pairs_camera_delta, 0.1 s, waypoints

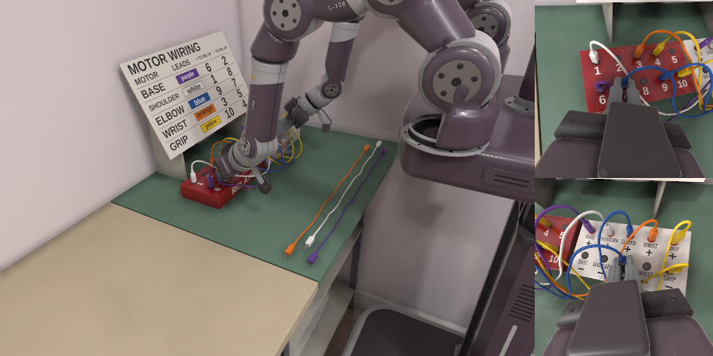R 28 -145 1188, -69 53 49, 18 -53 83, 11. L -116 -9 981, -44 29 85, 76 -37 53, 11. Base. Camera 565, -4 -85 -53

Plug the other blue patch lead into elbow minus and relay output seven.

R: position x=+0 y=+2 z=+1 rotation rx=-0.1 ry=-0.2 rz=-0.6 grip=-11 | L: position x=+0 y=+2 z=+1 rotation rx=-0.9 ry=+0.1 rz=+0.3 grip=-11 | base forward=+1 left=+0 turn_left=+0.0
